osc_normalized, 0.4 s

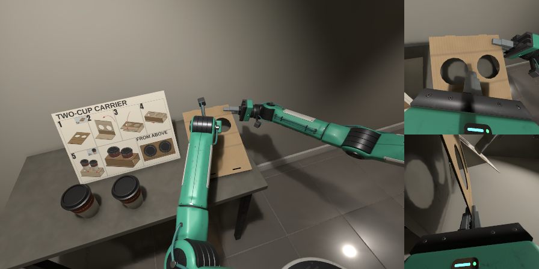R 883 -25 96, 56 82 7, -22 7 97, 2. L 807 115 118, 59 -44 -68, -59 -80 1, 0. Base. Camera 278 420 689, 63 -32 -71, -50 -86 -6

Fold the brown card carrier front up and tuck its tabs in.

[-0.028, 0.007, 0.060, -0.024, -0.118, -0.001, 1.00, -0.223, 0.284, -0.126, -0.015, 0.097, -0.757, 1.00, 0.000, 0.000, 0.000]
